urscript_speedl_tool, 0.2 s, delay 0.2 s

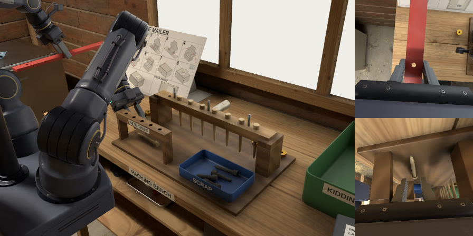R -151 584 1033, 48 67 -56, 76 0 65, 28. L -438 399 1249, 29 91 31, 72 0 -69, 36. Base. Camera 1492, -2 48 88, 100 4 0

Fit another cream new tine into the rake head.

speedl(in_tool([0.055, 0.002, 0.050, -0.04, 0.03, -0.02]), a=5) # right
rq_move(189) # right
speedl(in_tool([0.000, 0.000, 0.000, 0.00, 0.00, 0.00]), a=5) # left
rq_move(200) # left
set_base([0.000, 0.000, 0.00])
